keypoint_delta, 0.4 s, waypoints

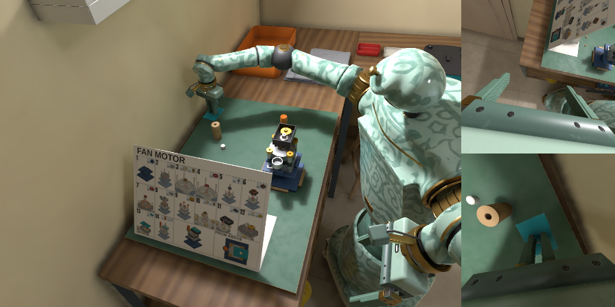R -162 818 1048, 0 100 0, -78 0 63, 12. L 179 593 255, -47 86 19, 36 -1 93, 110. Base. Camera 1728, -8 72 69, 99 11 0

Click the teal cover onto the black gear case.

R527342455490500508509500492 L500500500 B500500500
